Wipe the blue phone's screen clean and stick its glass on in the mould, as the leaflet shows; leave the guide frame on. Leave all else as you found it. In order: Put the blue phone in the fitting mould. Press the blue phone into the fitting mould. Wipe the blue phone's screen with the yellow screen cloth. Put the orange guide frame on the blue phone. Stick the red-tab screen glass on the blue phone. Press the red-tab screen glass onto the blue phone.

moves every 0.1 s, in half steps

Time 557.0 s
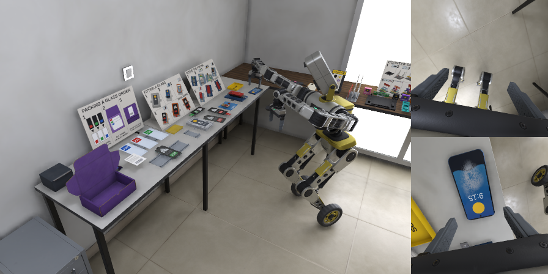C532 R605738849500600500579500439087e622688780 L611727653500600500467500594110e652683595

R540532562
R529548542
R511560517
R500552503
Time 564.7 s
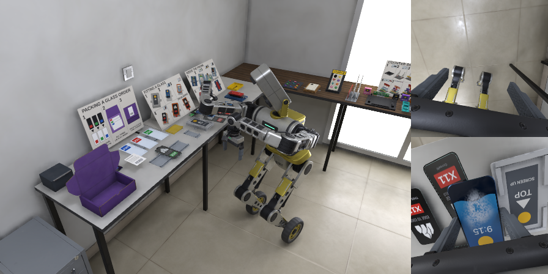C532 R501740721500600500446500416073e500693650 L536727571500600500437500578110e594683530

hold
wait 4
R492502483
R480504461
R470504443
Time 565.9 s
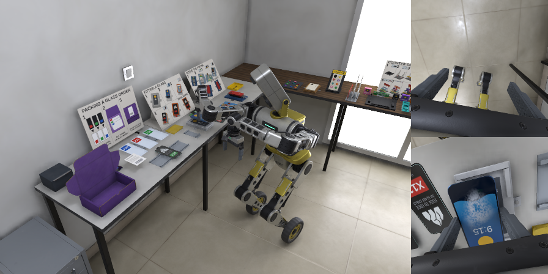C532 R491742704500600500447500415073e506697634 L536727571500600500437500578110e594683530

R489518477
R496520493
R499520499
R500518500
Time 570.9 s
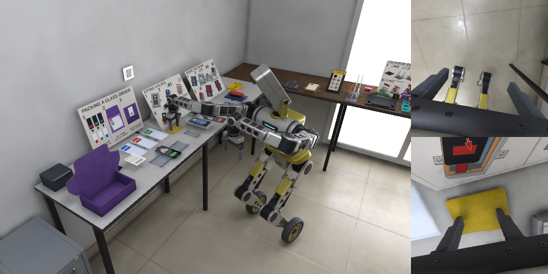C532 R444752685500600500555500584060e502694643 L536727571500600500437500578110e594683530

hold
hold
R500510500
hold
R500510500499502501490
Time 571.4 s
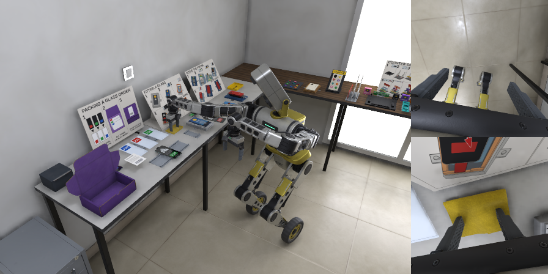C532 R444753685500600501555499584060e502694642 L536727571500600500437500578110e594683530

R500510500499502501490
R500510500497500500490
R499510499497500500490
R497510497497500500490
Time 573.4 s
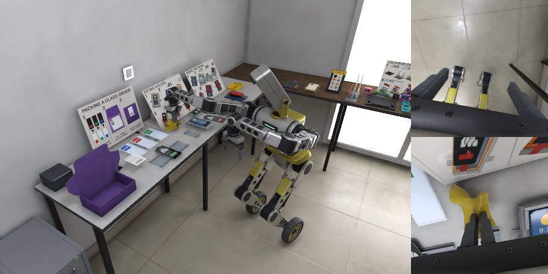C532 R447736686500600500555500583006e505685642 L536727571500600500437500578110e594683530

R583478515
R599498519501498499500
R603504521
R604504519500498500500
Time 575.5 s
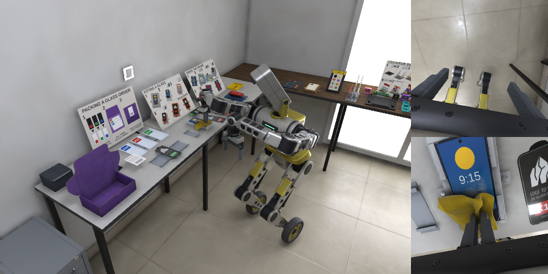C532 R499745695500600500553500584006e517679626 L536727571500600500437500578110e594683530

R461508523
R444508534
R433506539e466504549
R427506545
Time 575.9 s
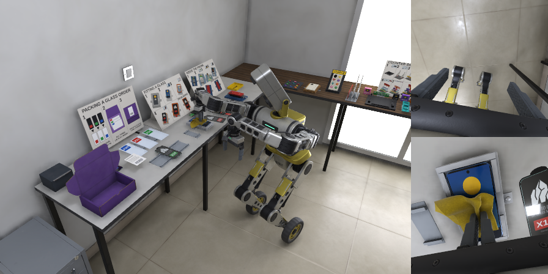C532 R488745702501600500553500585006e511680634 L536727571500600500437500578110e594683530

R428506544
R440506535
R456506526
R487506507
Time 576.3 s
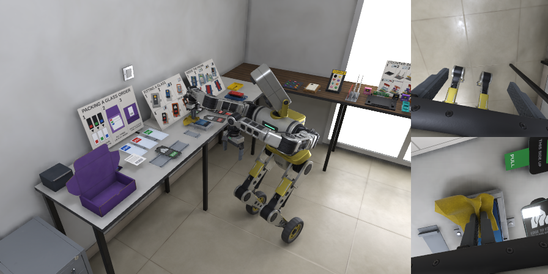C532 R476745709501600500553500585006e505682644 L536727571500600500437500578110e594683530

R519506488
R545506471
R559506463500500500500
R566506459
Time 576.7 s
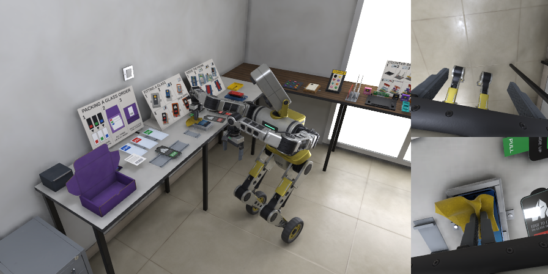C532 R482745706500600500553500585006e509680637 L536727571500600500437500578110e594683530

R565506461
R553506469
R537506478
R507506496
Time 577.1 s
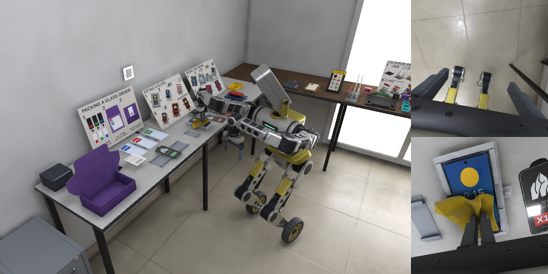C532 R494745698499600501553500585006e515679629 L536727571500600500437500578110e594683530

R478506512
R456506526
R443506535
R435506539
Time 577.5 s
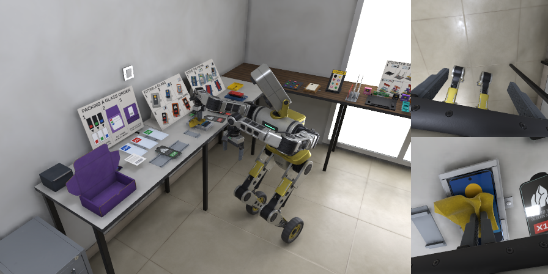C532 R487745703500600500553499585006e510680635 L536727571500600500437500578110e595683530

R437506538
R448506530
R461504523
R478484512
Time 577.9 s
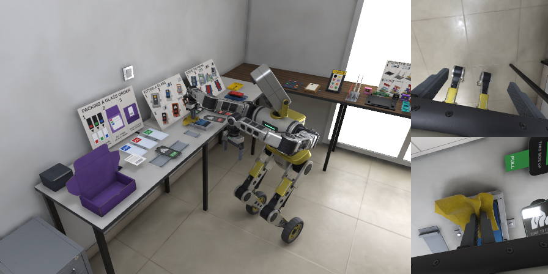C532 R477745709501600500553499585006e505682644 L536727571500600500437500578110e595683530

R490462498
R494450467
R490452438
R486468416
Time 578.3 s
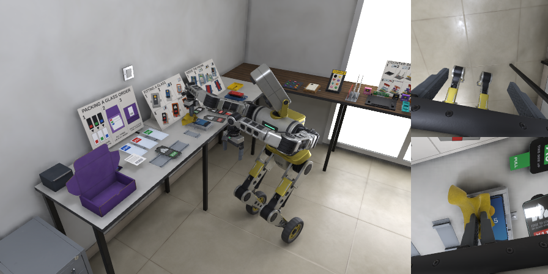C532 R474736703500600500553500585006e508679640 L536727571500600500437500578110e594683530

R484482408
R488492420
R491494445
R496498473
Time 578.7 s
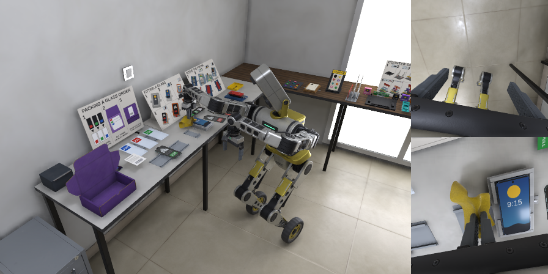C532 R471733687500600500553500585006e514680629 L536727571500600500437500578110e594683530

R499500490
hold
hold
hold
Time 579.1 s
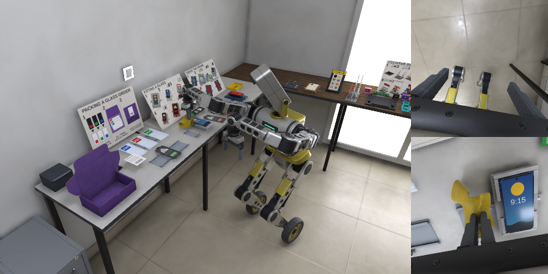C532 R471733685500600500553500585006e515680628 L536727571500600500437500578110e594683530

hold
hold
R480500500
R458500499
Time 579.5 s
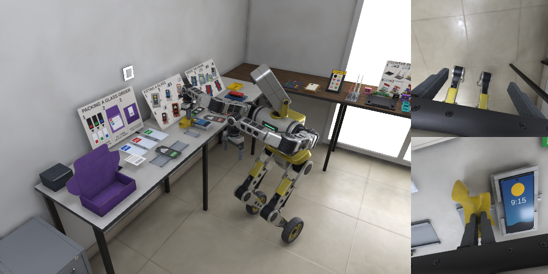C532 R469733685500600500553500585006e514680629 L536727571500600500437500578110e594683530

R432502498500502500500
R415502498
R405504496500502500500
R411512496
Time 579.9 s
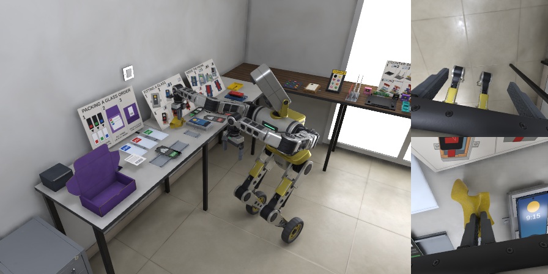C532 R452733685501600500554499584006e507683639 L536727571500600500437500578110e595683530

R442538497
R473564498
R492570500500502503500
R499564501
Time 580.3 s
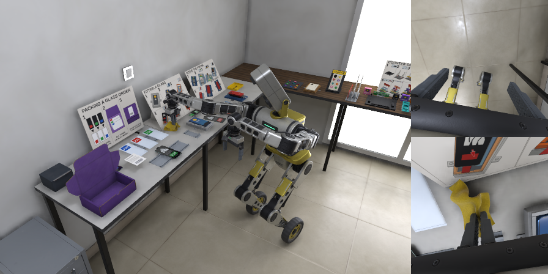C532 R444745685501600500555500583006e503690644 L536727571500600500437500578110e595683530

R500550500
R500538500500500500540
R500520500500500500540
R500508500500500500540
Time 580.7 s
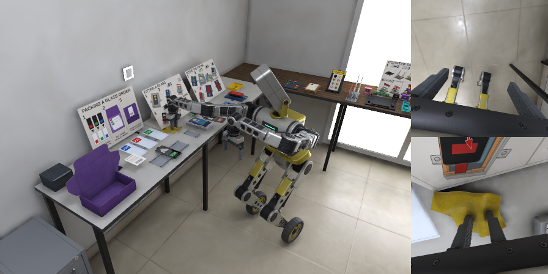C532 R444752685500600500555500583042e502694643 L536727571500600500437500578110e594683530

R501504501500500500517
hold
hold
R500500500
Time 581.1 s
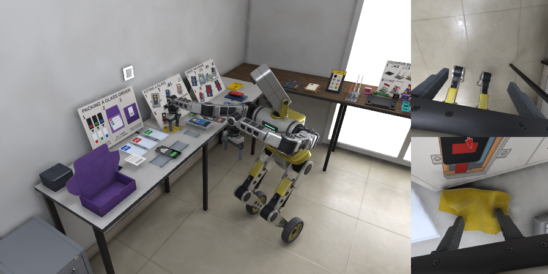C532 R444752685500600500555500584059e502694642 L536727571500600500437500578110e594683530

R500482500
R501460501
R501448501
R500452500
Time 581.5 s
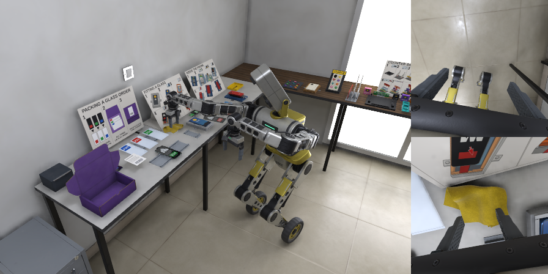C532 R444744685500600500555500584059e503691643 L536727571500600500437500578110e594683530

R500472500
R500490500
hold
hold
hold
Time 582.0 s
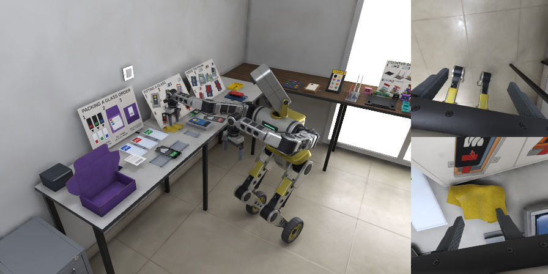C532 R444742685500600500555500583059e503689644 L536727571500600500437500578110e594683530

R500494500e500490503 L500496500e500494500
R500486500e500480503 L500486500e500486500
R500476500e500474500 L500476500e500476500
R500468500e500468500 L500468500e500466500
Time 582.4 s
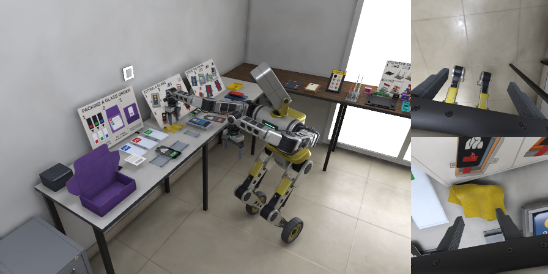C532 R444739685500600500555500583059e503685644 L536724571500600500437500578110e595680530

R500460500e500460500 L500460500e500460500
R500452500e501454501 L500450500e500456500
R500450500e501454501 L500448500e499456501
R500454500e500458500 L500456500e500458500
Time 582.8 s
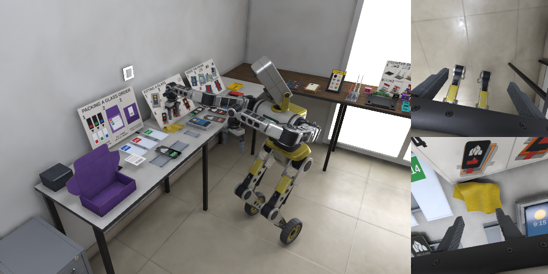C532 R444729685500600500555500584059e503676644 L536714571500600500437500578110e594670530

R500456500e500458500 L500458500e500456500
R500458500e500458500 L500458500e500456500
R500458500e500458500 L500458500e500458500
R500460500e500460500 L500460500e500460500
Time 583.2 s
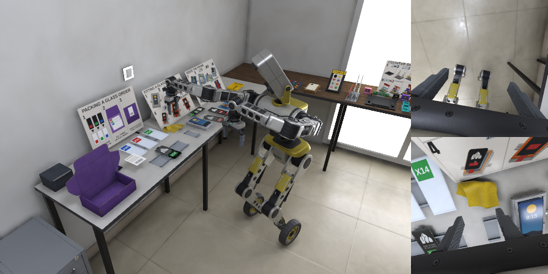C532 R444719685500600500555500583059e503667644 L536704571500600500437500578110e595661530

R500462500e500460500 L500462500e500462500
R500460500e500460500 L500460500e500460500
R500460500e500460500 L500462500e500460500
R500462500e500462500 L500462500e500460500
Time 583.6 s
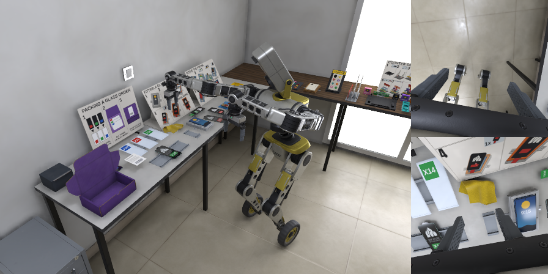C532 R444710685500600500555500583059e503658644 L536696571500600500437500578110e595652530

R500462500e500462500 L500460500e500460500
R500462500e500460500 L500460500e500462500
R500460500e500460500 L500460500e500462500
R500460500e500460500 L500462500e500460500
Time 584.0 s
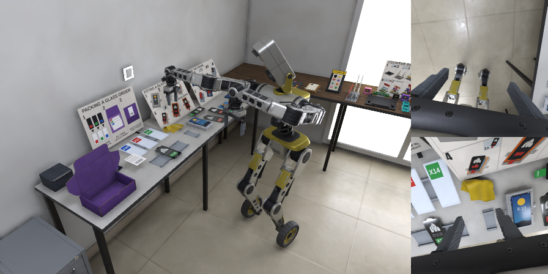C532 R444703685500600500555500583059e503649644 L536688571500600500437500578110e595644530

R500460500e500460500 L500460500e500460500
R500462500e500462500 L500462500e500462500
R500464500e500464500 L500464500e500464500
R500464500e500464500 L500464500e500464500
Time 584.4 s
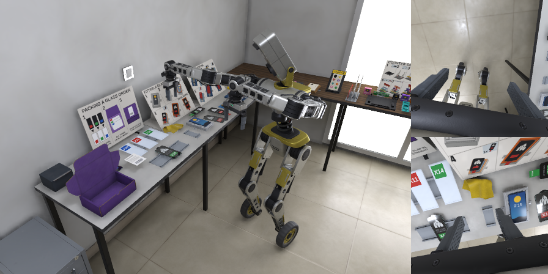C532 R444693685500600500555500583059e503641644 L536679571500600500437500578110e595635530

R500464500e500464500 L500464500e500462500
R500464500e500462500 L500464500e500462500
R500466500e500464500 L500466500e499464499
R500472500e499466499 L500472500e500466497
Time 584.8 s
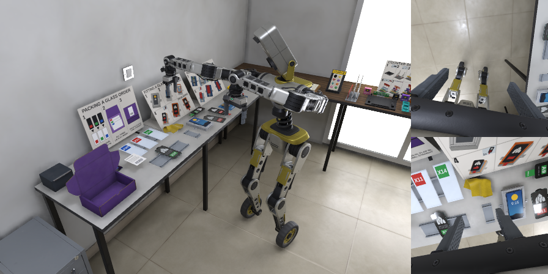C532 R444685685500600500555500583059e503633644 L536671571500600500437500578110e595627530

R500480500e499474499 L500480500e500474497
hold
L500498500
hold
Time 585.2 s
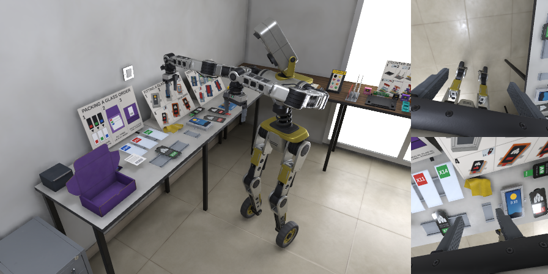C532 R444683685500600500555500583059e503630644 L536669571500600500437500578110e594624530

hold
hold
hold
B502500500
B506500501
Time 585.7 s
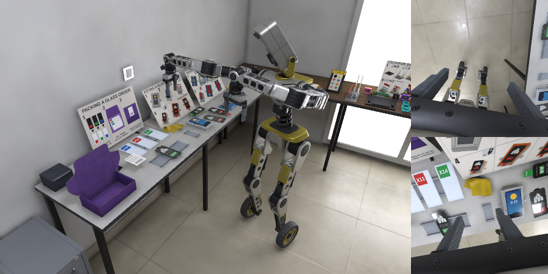C532 R444683685500600500555500583059e503629644 L536668571500600500437500578110e594624530

B512500503
B518500505
B524500506
B529500507
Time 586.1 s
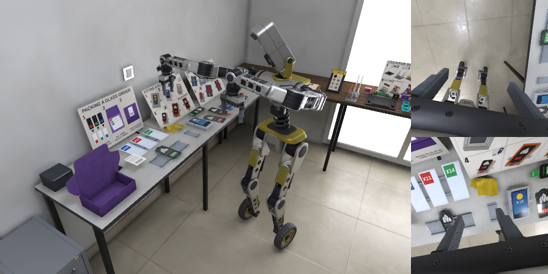C532 R438683678500600500554500584059e497629638 L531668566500600500436500577110e590624525

B534500508
B539501510
B544501511
B548501512
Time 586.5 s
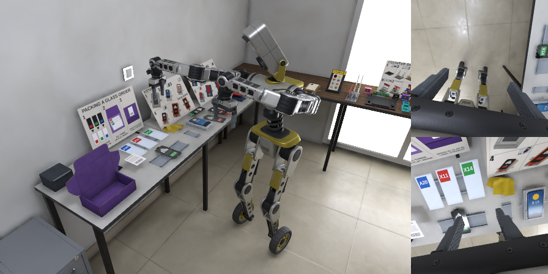C532 R424683662500600500552500586059e484629623 L521668552500600500434500575110e580624513

B552500513
B556500514
B559501515
B562501515
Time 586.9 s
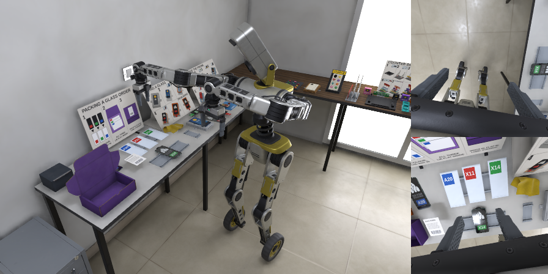C532 R404683639500600500548500588059e466629602 L505668533500600500431500572110e567624497

B565501516
B568501517
B570501517
B572501518
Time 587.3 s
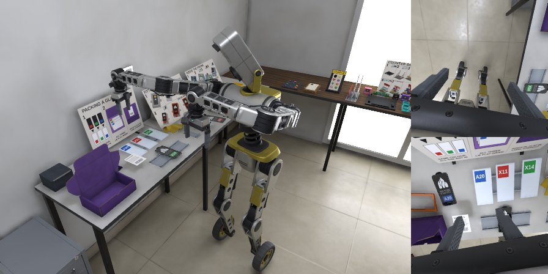C532 R382683609500600500543500590059e446629576 L488668508500600500427500569110e552624475

B573501518
B574501518
B574502518
B574502519
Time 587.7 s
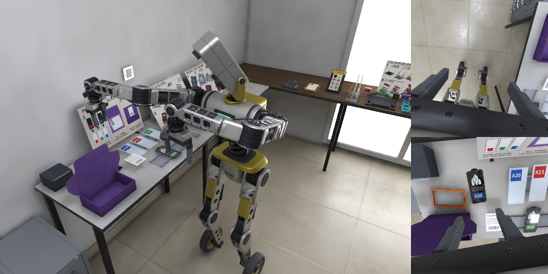C532 R359683575500600500538500592059e425629545 L471668480500600500423500564110e536624451

B573501518
B572501518
B571501517
B569501517
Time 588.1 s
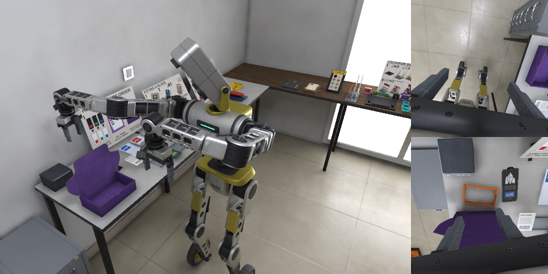C532 R341683544500600500534500594059e406629514 L457668455500600500420500561110e522624426

B567501517
B564501516
B561501515
B558501514
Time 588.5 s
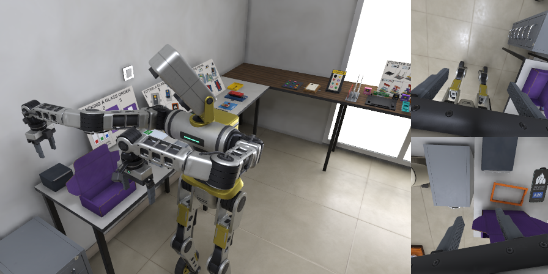C532 R322683508500600500529500596059e391629486 L443668426500600500417500556110e511624403

B555501514
B551500513
B546500511
B541500510
